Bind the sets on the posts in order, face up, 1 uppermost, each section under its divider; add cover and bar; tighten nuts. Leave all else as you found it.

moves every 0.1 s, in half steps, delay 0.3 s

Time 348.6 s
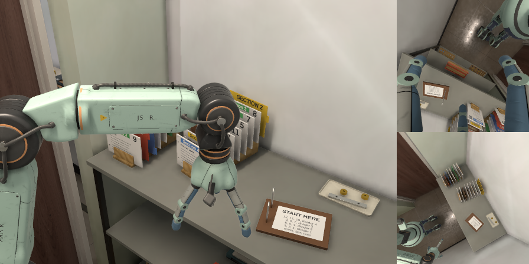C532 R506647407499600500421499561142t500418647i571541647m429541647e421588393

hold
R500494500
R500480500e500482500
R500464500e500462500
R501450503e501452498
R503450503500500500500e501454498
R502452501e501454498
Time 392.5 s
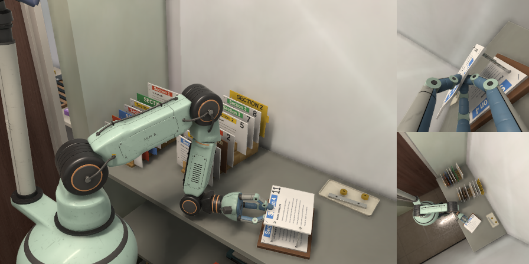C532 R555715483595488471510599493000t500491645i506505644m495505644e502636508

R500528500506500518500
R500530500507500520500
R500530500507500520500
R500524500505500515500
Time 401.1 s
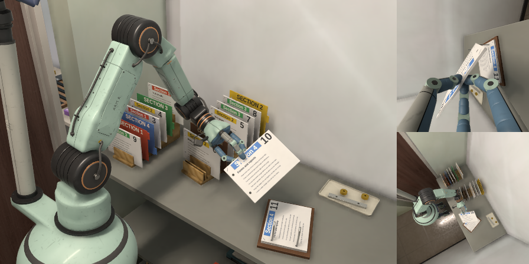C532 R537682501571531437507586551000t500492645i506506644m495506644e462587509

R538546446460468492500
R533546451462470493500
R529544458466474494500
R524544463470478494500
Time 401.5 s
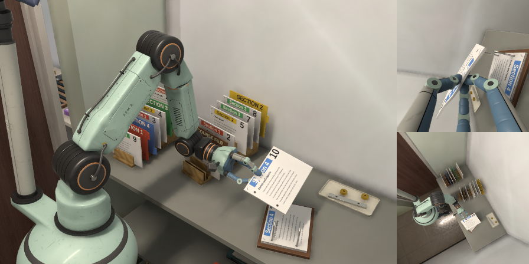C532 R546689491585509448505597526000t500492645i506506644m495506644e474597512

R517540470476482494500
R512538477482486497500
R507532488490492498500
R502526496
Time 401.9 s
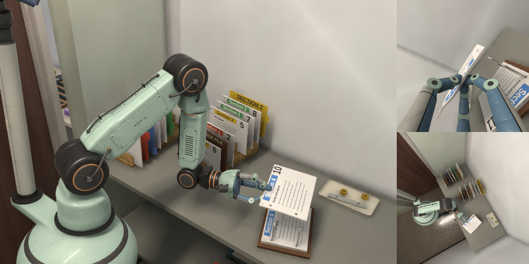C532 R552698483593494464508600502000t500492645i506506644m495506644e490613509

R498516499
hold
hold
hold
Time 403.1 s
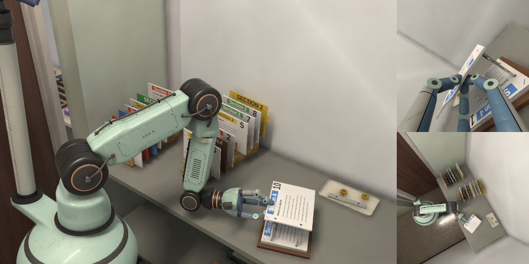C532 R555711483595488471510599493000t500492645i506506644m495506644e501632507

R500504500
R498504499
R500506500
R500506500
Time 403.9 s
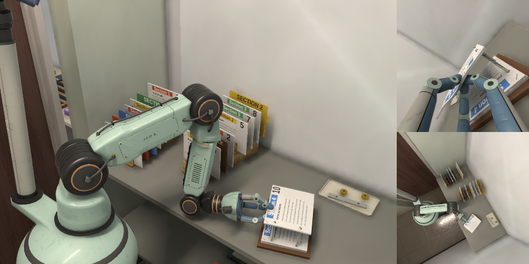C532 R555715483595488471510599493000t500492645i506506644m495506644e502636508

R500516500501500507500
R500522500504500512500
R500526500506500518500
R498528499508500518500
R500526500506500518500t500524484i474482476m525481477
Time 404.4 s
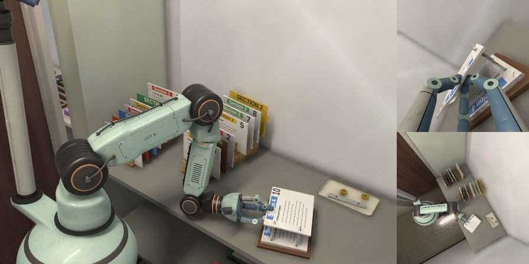C532 R555718483595492471506600494000t500492645i506506644m495506644e502636508

R502520501505500515500t500521487i478484481m521483481
R500514500504500510500t500516491i483488487m516487487
R500508500t500506497i493496496m506495496
R500504500501500503500t500499500i500501500m500501500
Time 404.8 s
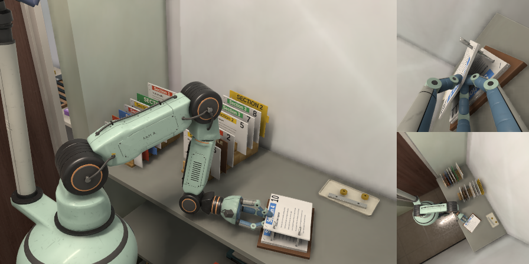C532 R555724483596506471493600498000t500491645i506506644m495506644e501634508

Rt500498499i502502500m498502500
Rt500496500i503502500m497502500
Rt500497499
Rm497500500
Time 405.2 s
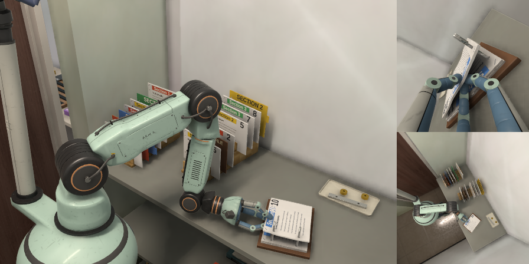C532 R555726483595510471489599499005t500489646i508507645m494507645e501633508

hold
hold
R490500502
R477498508
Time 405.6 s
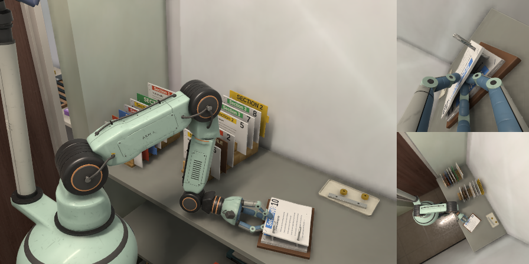C532 R555726483595510471489599500010t500486645i510508645m491508645e501633508

R462492512t500499501i502500501m498500501
R451484519500502500500t500498501i503500501m497500501
R440474529506506502500i503500501m496500501
R430466542513512505500i503500501
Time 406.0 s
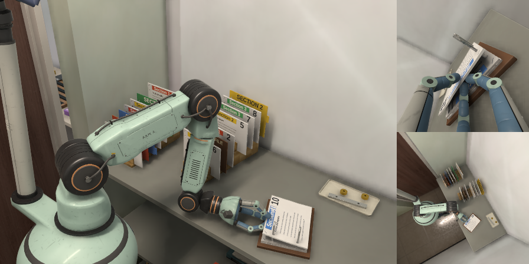C532 R553725483595510471489599500011t500486645i510508645m490508645e500633509

R419458553521520507500m498500501
R415454562527524509500
R412450571532528511500t500499500
R409448577536534513500m499500500
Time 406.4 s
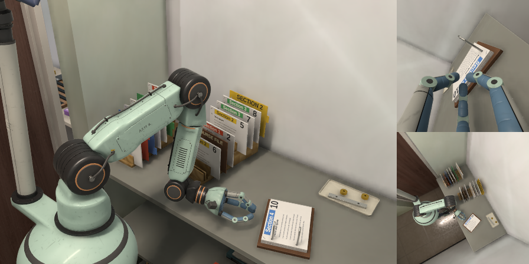C532 R540720490594514468487599505015t500484646i513508646m487508646e490626519

R408450581537536515500
R408452585539536516500
R411452588540538514500
R413454589540538514500
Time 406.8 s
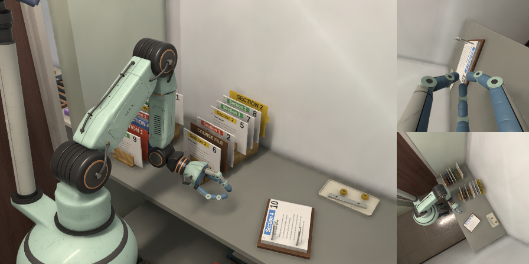C532 R520710503584529455483594530017t500483646i514508646m486508646e465605528

R413456589541538515500
R414458592540538513500
R413460594540538513500
R416464593540538514500
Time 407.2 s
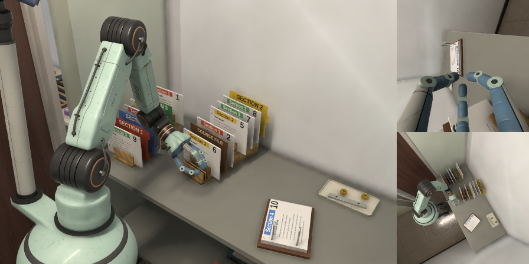C532 R497699524563555446487576563018t500483646i514508646m485508646e444586519

R417466595540540514500
R416468597540540514500
R416472597538538514500
R418476598538538514500
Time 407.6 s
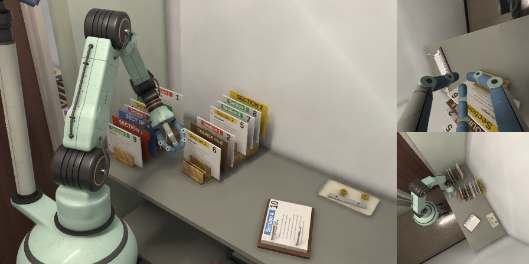C532 R477692543542576450502554584018t500483646i514508646m485508646e437582515

R420482599540540513500
R423486596540540513500
R426490595538538512500
R432496591536534513500
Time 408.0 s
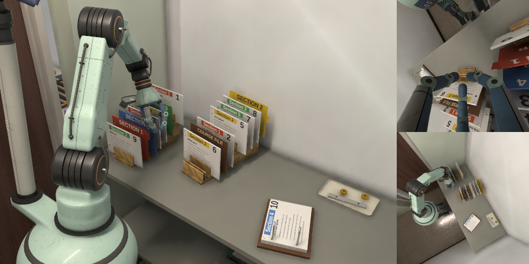C532 R460687562524590463521533592018t500483646i514508646m485508646e435581515

R440500581532532511500
R448502572528528510500
R461504557523522507500
R471506544517518505500
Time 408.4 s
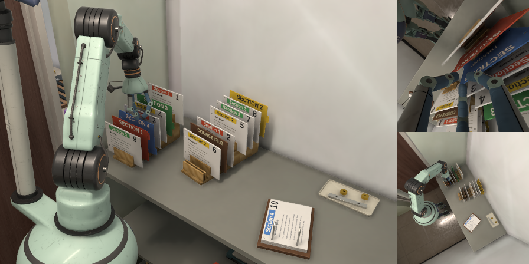C532 R441685584507599487548509587018t500483646i514508646m485508646e431582517

R483504525512510503500
hold
hold
hold
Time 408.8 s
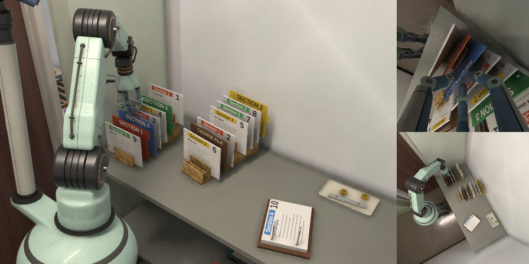C532 R433686595502600499560499580018t500483646i514508646m485508646e430583519

R504522506500502500500
R505544509500504500500
R504544506
R502530501t500504500i496498500m504498500
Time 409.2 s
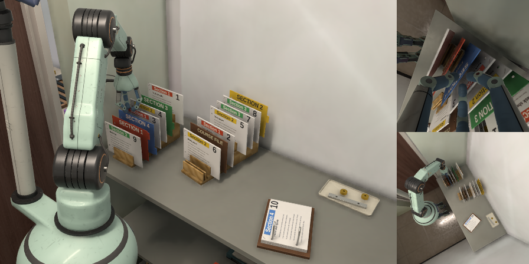C532 R432687596501600502561498579018t500483646i514508646m485508646e430584520

R501514498
Rt500504500i496498500m504498500
R500500500t500504500i496497500m504498500
Rt500504500i496497500m504498500
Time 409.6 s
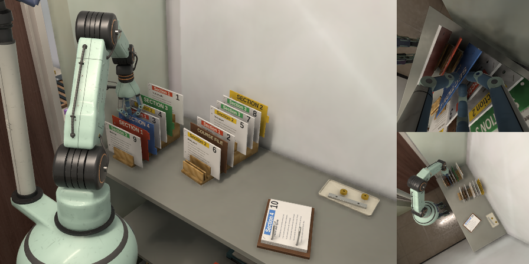C532 R433695597501600501562498578016t500484646i514508647m486508646e430586523

Rt500504500i495497500m504498500
Rt500499500i499500499m504497500
Ri500500499m505497500
Rt500507497i491494495m507496496
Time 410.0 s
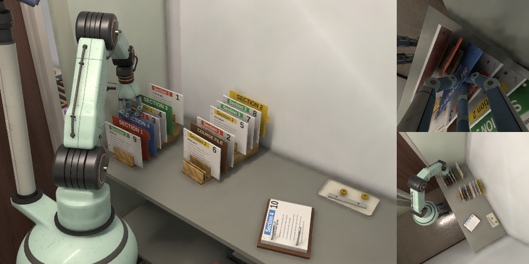C532 R433695597501600502562498578005t500489647i509505647m491505647e430586523

Rt500520489i476486483m521488483
Rt500529481i466480469m532482468
Rt500530478i465479464m534480464
R500496500t500527480i467481468m532482468
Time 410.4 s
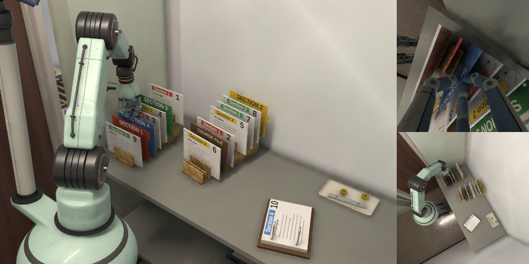C532 R433695597501600502562498578001t500490646i507504646m494504647e430586523

R500480500t500522486i473484477m526485477
R500460500t500520487i474484478m525485478
R498440499
R502428496498500499500t500522486i473483476m527484476
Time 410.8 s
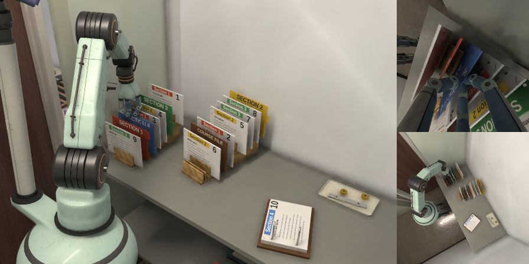C532 R433695597501600502562498578000t500492645i505504645m495503646e430586523

R523428481492496494500t500525483i470482471m530483471
R550438464483492489500t500527480i467480467m532481467
R574452448477488482500t500529479i466479465m534480465
R592464436473484478500
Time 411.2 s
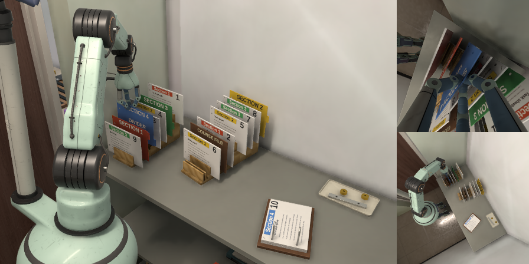C532 R434681596502600501562498578000t500492645i505504646m494503646e430582516

R604474429465480475500
R606484427461476473500
R603494426459472474500
R600502421457472478500
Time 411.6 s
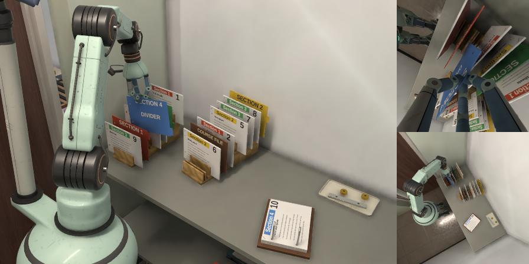C532 R448671586514598487555503583000t500492645i505503645m495503646e432580513

R598508417457472480500
R595512414454470481500
R592518409452468484500
R588522409453468487500
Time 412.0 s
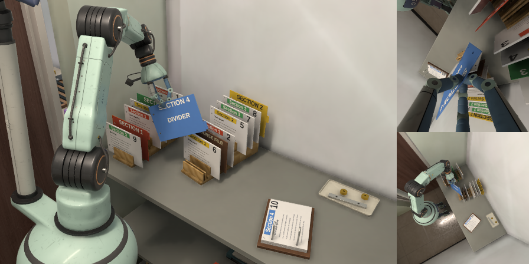C532 R472669569536587465540520590000t500492645i505503645m495503646e435580513

R588526404453468489500
R586528404454470490500
R583532405454470491500
R581536404453470493500
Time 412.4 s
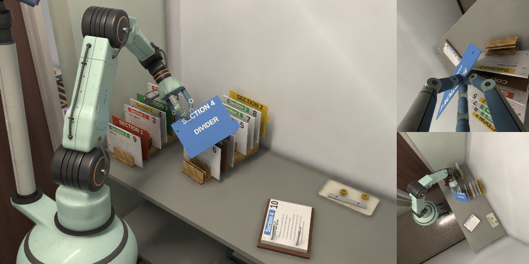C532 R493672549555567449523546586000t500492645i505503645m495503646e439581512

R580538401453470493500
R579540399452470495500
R577540400454470496500
R576542402457472495500
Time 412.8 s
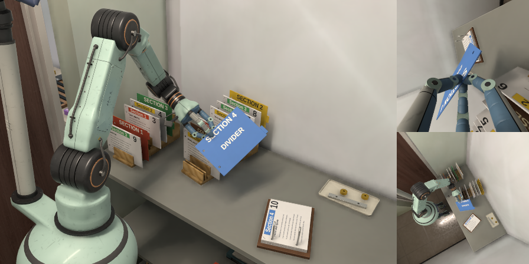C532 R515678526572541444508575566000t500492645i505503645m495503646e449584513

R572544406458474496500
R568544409460474496500
R562542415462476497500
R557542422467480497500
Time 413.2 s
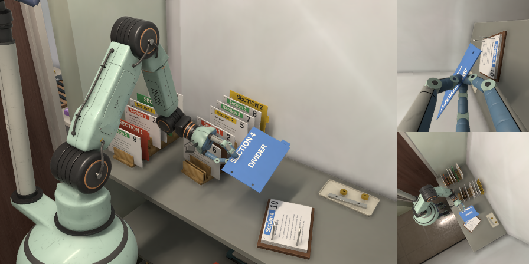C532 R532685505585520451501592538000t500492645i505503645m495503646e464592514

R548542431473482497500
R542542442477484497500
R533540453481488499500
R523536466486492498500
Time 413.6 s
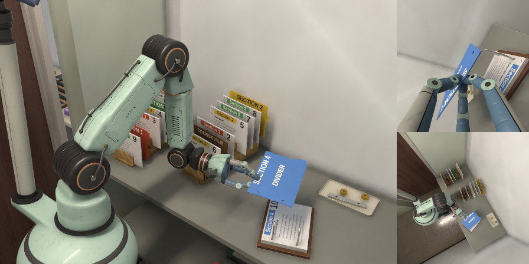C532 R546693488592505462499599513000t500492645i505503645m495503646e484605509

R512532481494494500500t500526482i468481469m531482469
R503528493t500521486i473484477m526485477
R500516500t500520487i474484478m525485478
hold
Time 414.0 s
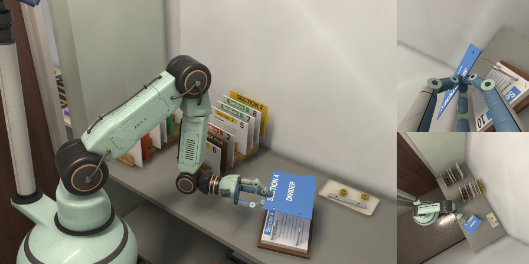C532 R553701479595499469501600500000t500492645i505503645m495503646e495616503

Rt500521487
hold
R500502500
R502514505503500499500
